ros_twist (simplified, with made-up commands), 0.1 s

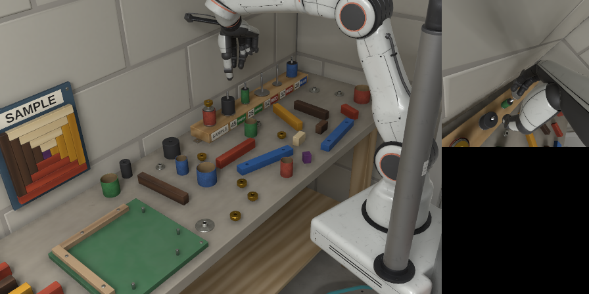R 702 40 183, 2 -1 -100, 61 -79 2, 63, tips 21 24 176, 33 108 178, 9 108 177, -14 57 94, -30 55 85. Base. Camera -517 894 832, 71 -46 -54, -57 -82 -5

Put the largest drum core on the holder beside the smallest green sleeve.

twist: {linear: {x: -0.059, y: 0.266, z: -0.043}, angular: {x: 0.00, y: 0.00, z: 0.00}}
gripper: {position: 0.063}
thumb: {thumb_x: 0.000, thumb_y: 0.000, thumb_z: 0.000}
index: {index_x: 0.000, index_y: 0.000, index_z: 0.000}
middle: {middle_x: 0.000, middle_y: 0.000, middle_z: 0.000}
ring: {ring_x: 0.000, ring_y: 0.000, ring_z: 0.000}
little: {little_x: 0.000, little_y: 0.000, little_z: 0.000}
cmd_vel: {linear: {x: 0.000, y: 0.000}, angular: {z: 0.00}}
